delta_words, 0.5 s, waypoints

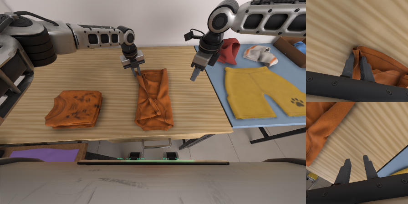R 186 320 338, 0 100 1, 57 0 82, 31. L -94 419 458, 10 99 4, 94 -10 33, 16. Base. Head 0 58. Camera 1233, 0 85 53, 100 0 0

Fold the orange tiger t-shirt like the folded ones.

R right 0 L right 6 down 2 away 2 tipaway 0 close 10 B500500500 E500499
